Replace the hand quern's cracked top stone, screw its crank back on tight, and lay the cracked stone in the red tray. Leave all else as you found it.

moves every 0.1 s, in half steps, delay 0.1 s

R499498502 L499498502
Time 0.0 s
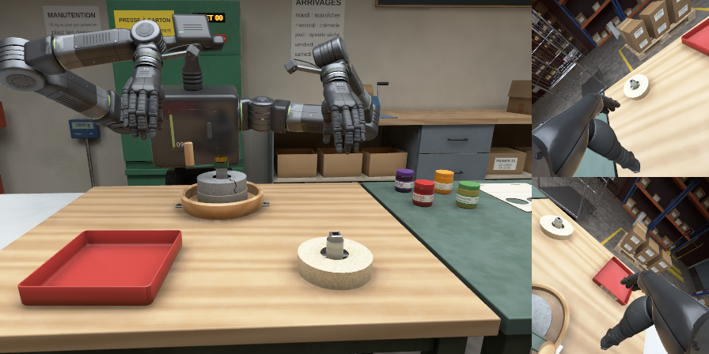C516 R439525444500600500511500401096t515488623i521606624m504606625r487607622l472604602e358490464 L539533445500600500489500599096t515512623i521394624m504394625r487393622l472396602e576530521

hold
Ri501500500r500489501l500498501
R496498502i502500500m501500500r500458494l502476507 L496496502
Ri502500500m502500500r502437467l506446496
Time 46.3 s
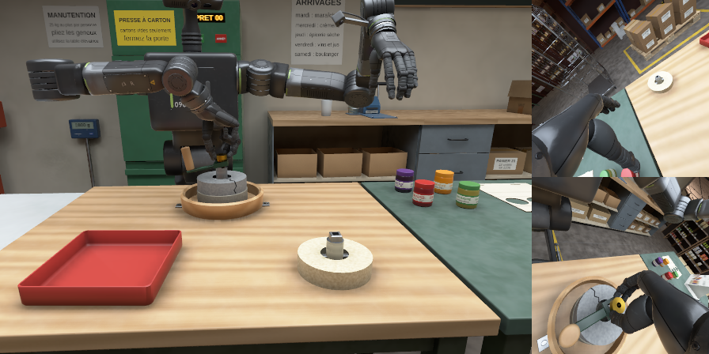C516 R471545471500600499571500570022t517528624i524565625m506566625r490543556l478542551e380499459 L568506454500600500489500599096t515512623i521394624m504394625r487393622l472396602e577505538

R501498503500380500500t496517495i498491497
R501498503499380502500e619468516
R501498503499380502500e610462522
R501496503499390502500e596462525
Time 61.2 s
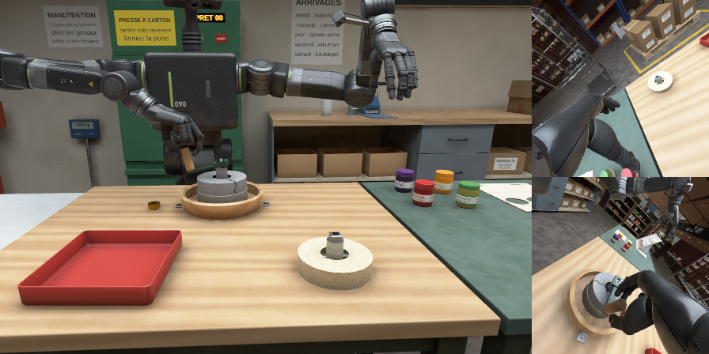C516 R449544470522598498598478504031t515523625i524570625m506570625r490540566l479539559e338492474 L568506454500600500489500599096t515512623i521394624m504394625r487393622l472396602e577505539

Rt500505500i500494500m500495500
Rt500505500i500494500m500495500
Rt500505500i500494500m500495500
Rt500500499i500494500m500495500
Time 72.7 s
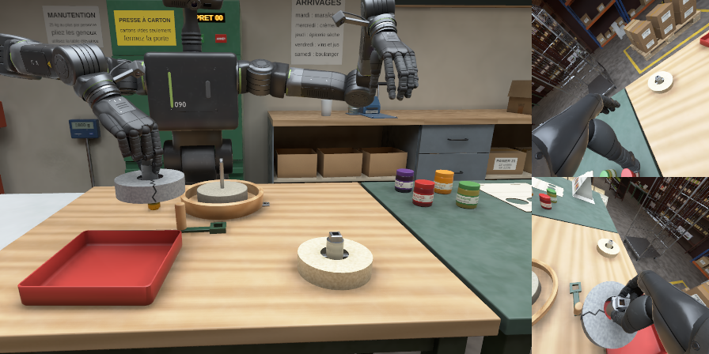C516 R443539411511598515581500441010t514530624i515565625m506545563r490543556l478542551e356486465 L568506454500600500489500599096t515512623i521394624m504394625r487393622l472396602e577505539

R456542414498514499500
R461554424498514499500
R472562448497512501500
R485564476e522538493
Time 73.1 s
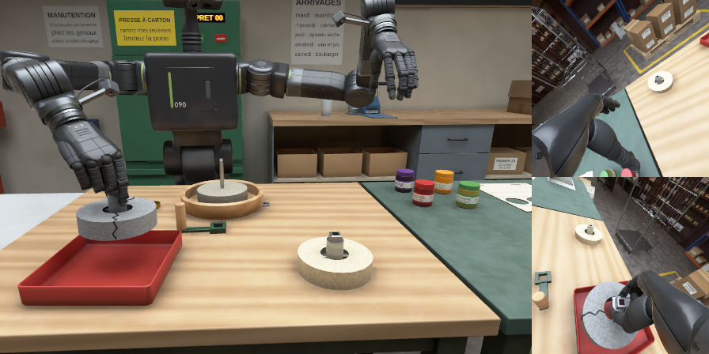C516 R434550393512598514575501433010t514530624i515565625m506545563r490543556l478542551e362495463 L568506454500600500489500599096t515512623i521394624m504394625r487393622l472396602e577505539

R495556497e512530496
R499542504e508524498
R501526503e508518498
R499516502e508512498
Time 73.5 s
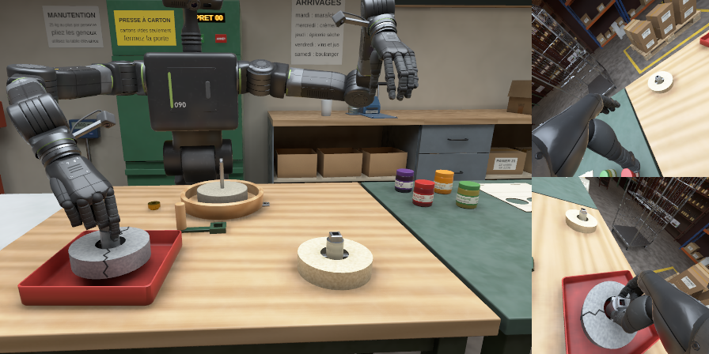C516 R432562390512598513573500431010t514530624i515565625m506545563r490543556l478542551e364502462 L568506454500600500489500599096t515512623i521394624m504394625r487393622l472396602e577505539

R497508501e506508499
Re503504499
hold
R498494503
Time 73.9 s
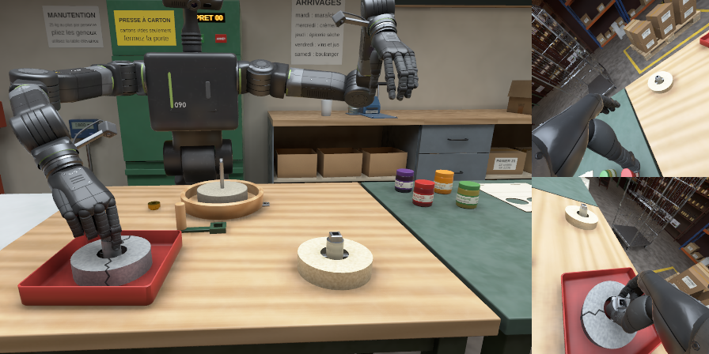C516 R432566390512599512573500431010t514530624i515565625m506545563r490543556l478542551e365504462 L568506454500600500489500599096t515512623i521394624m504394625r487393622l472396602e577505539

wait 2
Li499500500m500507500r500502500
Li497500500m500533494r500520501l501508504
Li495500500m501555473r501551487l503537506
Lm502549457r502561457l507561486
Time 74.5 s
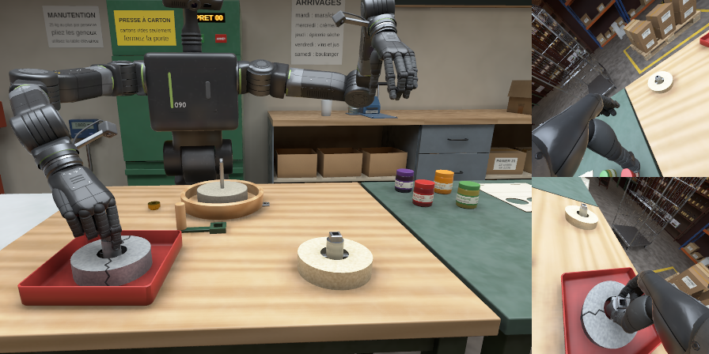C516 R433566390512599512573500431010t514530624i515565625m506545563r490543556l478542551e365504462 L568506454500600500489500599090t515512623i519394624m504418622r488408623l473402605e577505539

Li497500500m502526462r502540448l506552460
Lr502513464l504525456
Lm500502493r501501488l500503475
Lm500500495r500500498l500500492
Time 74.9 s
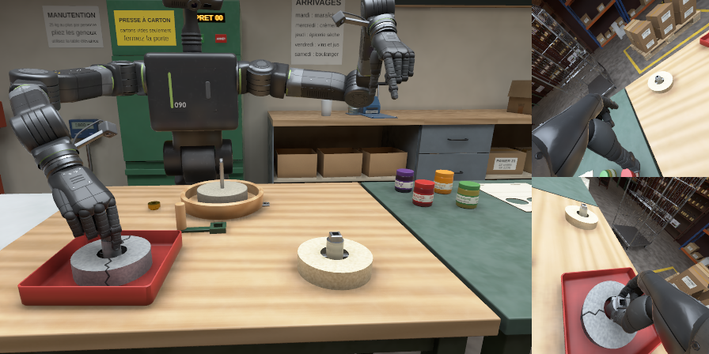C516 R432566390512599512573500431010t514530624i515565625m506545563r490543556l478542551e365504462 L568506454500600500489500599071t515512623i515395624m506456579r490460570l479462566e577505539

R498500503t505532486i506466484 L496498499t500498501i500507502m500500496r500500496l500499495
Rt502512497i502487497 L489504491500498500500t500492501i500512501
Rt500499500i500501500 L482512476501496503500t500488501i500515501
Ri499501500 L470522454499492504500t500487501i500511500
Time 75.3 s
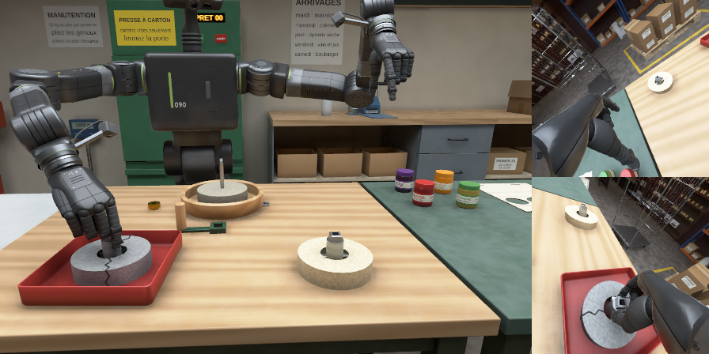C516 R432566390512599512573500431011t515529624i515566626m506545563r490543556l478542551e365504462 L567507453500600500488500599062t515508624i515405626m506457575r490460566l478461560e577506538

R498498503t500499500i500501500 L461532436499490504500i500511500
R499486502t500498500i500501500 L452540420499488504500i500511500
R497472501t500493500i500505500m500500502r500499501l500499501 L449542414498488506500t500497498i500504500
R497456501t501489500i500511499m500499505r500499502l500500503 L447542413496488507500t500492499i500504500
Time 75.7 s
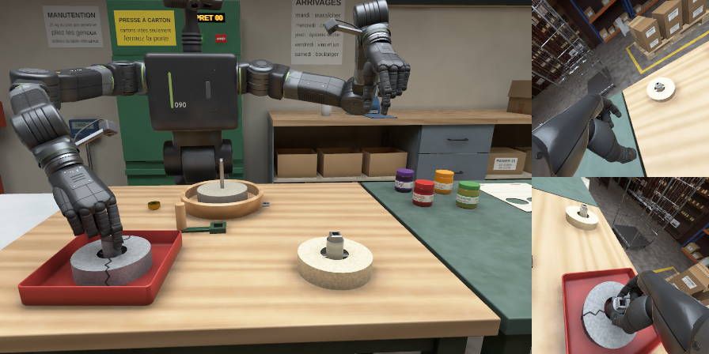C516 R433566390512599513573500431015t514527624i515569626m506545563r490543556l478542551e365504462 L561513441496600500483499598044t515496625i515418626m506457575r490460566l478461559e573510527

R498446503t501490500i500509500m500498507r500498506l500499503e496468499 L447544413497486505500t500489500
R498448503i500504500m500499507r500499504l501498506e497468501 L448542415497486505500t500495500i500507499m500500499
R498460503t500498500m500500505 L448544415497486505500t501478497i502525495m500500497r500499498l501500498
R496478502m500501503r500500502l500500503 L448546415497486505500t500498500i500499500m501500500r500499500l501500500
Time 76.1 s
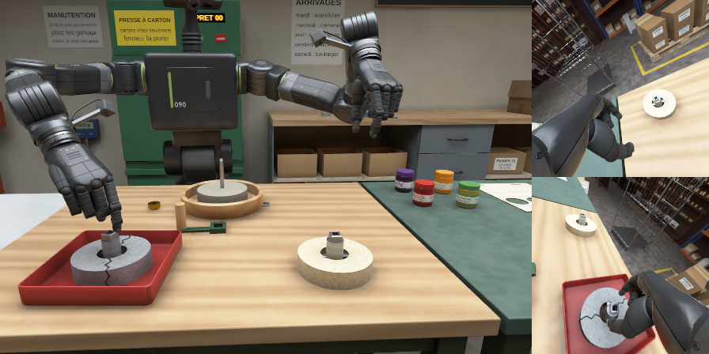C516 R433555390512599512573500431030t515516624i515578626m506543571r490541561l478540556e364498462 L549523421491600498473500596030t515487624i515426625m506457574r490460566l478461559e565515512

Rl500500502 L448548415497488505500t499501500m500500501r500500501l500500501
Rm500500501r500500502 L451554418496488507500t499507501l500500501
Rm500500501r500500502 L454560421496488507500
Rr500500502l501500501 L458570429497488505500t500501500
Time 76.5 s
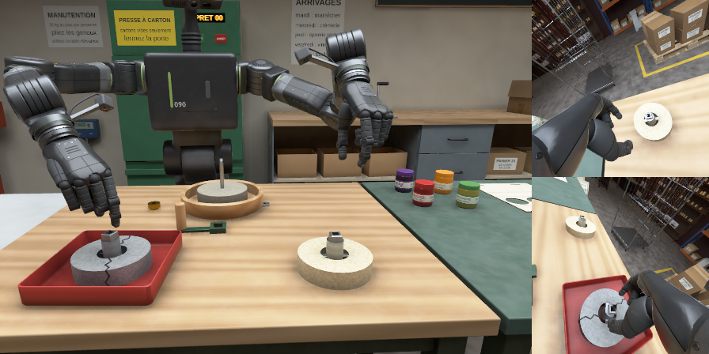C516 R432554390512599512573500431030t515515624i515578626m506543574r490541563l478539559e363497462 L539534403487599496464499593028t515483624i515423625m506457574r490460566l479461560e554519500

Rr500500502 L461576436498490503500
Rr500500502 L470582451496492502500
L478582464496494502500e468524486
L490568482
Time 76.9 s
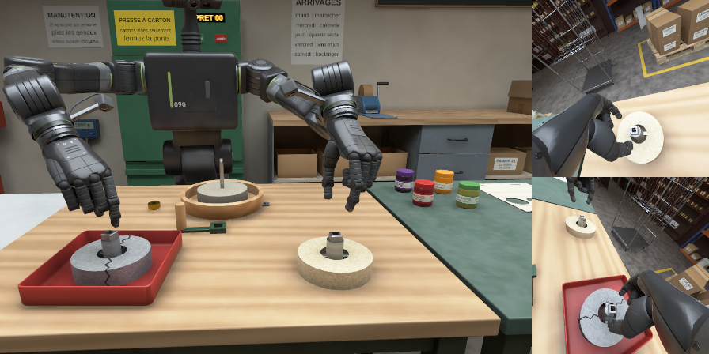C516 R432554390512599512573500431030t515516624i515578626m506544574r490541566l479539560e363497462 L532550391485599494459499591029t515484624i515422625m506457574r490460566l479461560e543524492

L496548492
L499524502
hold
hold
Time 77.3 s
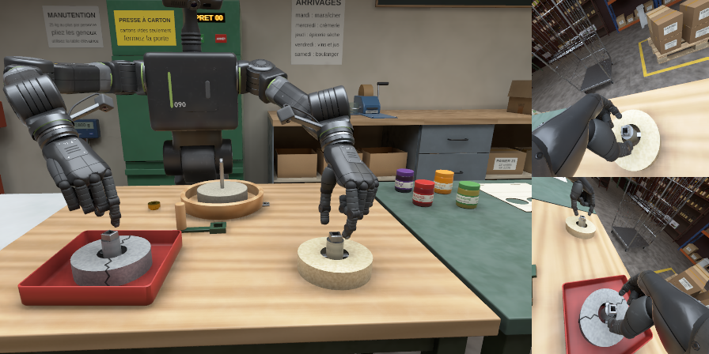C516 R432554390512599512573500431030t515516624i515578626m506544574r490541566l479539560e363497462 L531559389484598493458500591029t515484624i515422625m506457574r490460566l479461560e541527492

hold
R501498503 L499498502500498500500
hold
L502508501500500500500
L503518502500502500500
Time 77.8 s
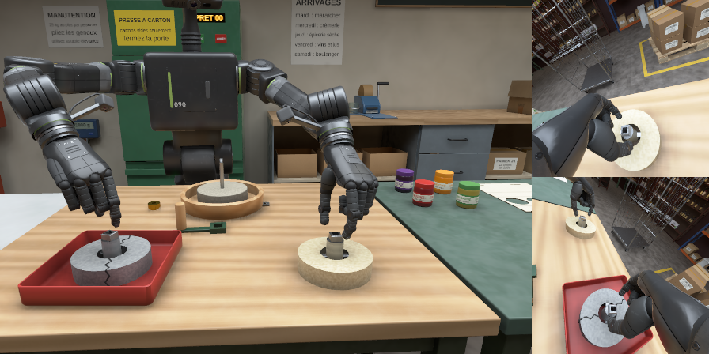C516 R432554390512599512573500431030t515516624i515578626m506544574r490541566l479539560e363497462 L531559389484598493457500590029t515484624i515422625m506457574r490460566l479461560e541527492

L503528502
L499532502
L499532502
L498526503
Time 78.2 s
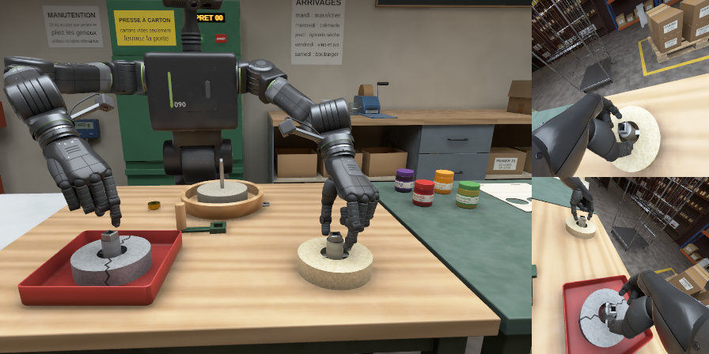C516 R432554390512599512573500431030t515516624i515578626m506544574r490541566l479539560e363497462 L531565389484599493458500591029t515484624i515422625m506457574r490460566l479461560e540529492

L499512502
L499502502
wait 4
L501496503
hold
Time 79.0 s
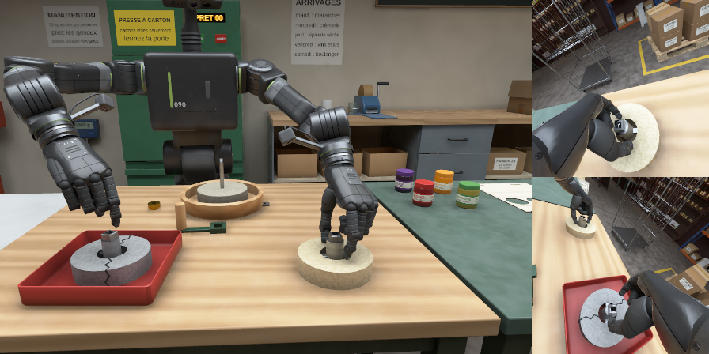C516 R432554390512599512573500431030t515516624i515578626m506544574r490541566l479539560e363497462 L531568389484598493458500591029t515484624i515422625m506457574r490460566l479461560e540531493

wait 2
Lt500495500i500505500
hold
Lt500495500i500505500
Lt500496500i500505500
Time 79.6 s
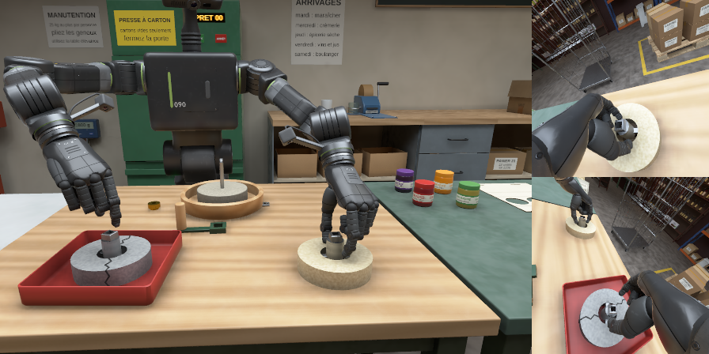C516 R432554390512599512573500431030t515516624i515578626m506544574r490541566l479539560e363497462 L532568389484598493458500591024t515481624i515426625m506457574r490460566l479461560e540531493

Lt500496500
Lt500496500i500505500
Lt500496500i500505500
Lt500496500i500505500
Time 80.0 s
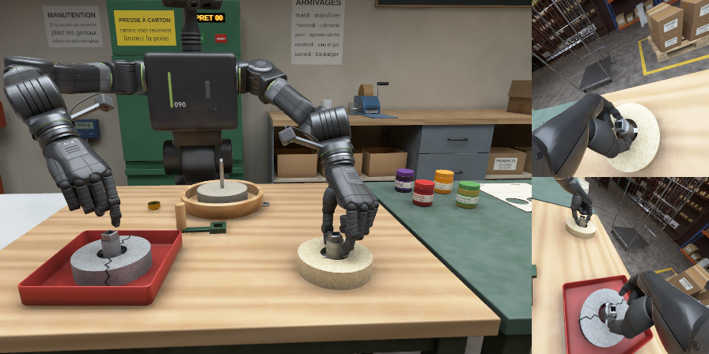C516 R432554390512599512573500431030t515516624i515578626m506544574r490541566l479539560e363497462 L532568389484598493458500591017t515476624i515431625m506457574r490460566l479461560e540531493

Lt500496500i500505500
Lt500493498i500507498
Lt502476492i503523491m500500498r500500498l500500498
Lt504462483i507537481m500500497r500500497
L501490503t505458479i508540477m500500497r500500497l501500497
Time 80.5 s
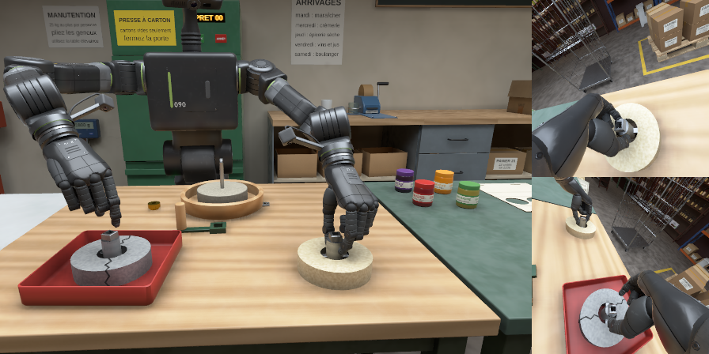C516 R432554390512599512573500431030t515516624i515578626m506544574r490541566l479539560e363497462 L532568389484598493458500591011t515472624i515436625m506457573r490460565l479461558e540531493

L501478503t506457478i509541477m500500497r500500497
L497460505498504499500t505458479m500500497r500500497l501499497
L493442507497512501500m500500497r500500497
L484430521497522501500m500500497r500500497l500500498
